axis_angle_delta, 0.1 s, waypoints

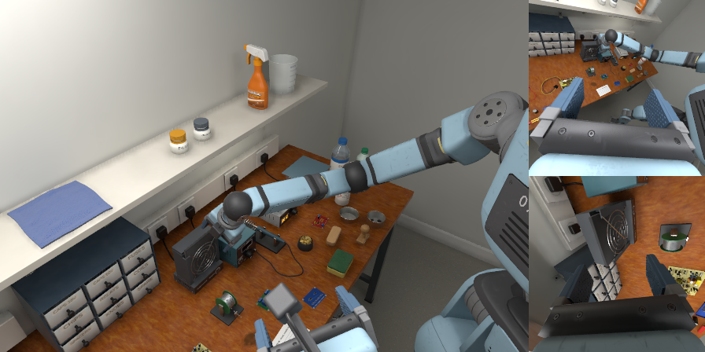R 687 -432 261, 33 -34 -88, -62 62 -47, 83. L 585 104 632, 3 -92 -39, -96 -14 26, 94. Camera 676 347 1027, -13 -80 -58, -99 15 1

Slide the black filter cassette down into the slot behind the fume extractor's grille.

right position: -2.2 2.2 1.1; rotation: -0.71 -0.70 0.00 9.7; gripper: 9.4
left rotation: 0.57 -0.16 0.81 0.1
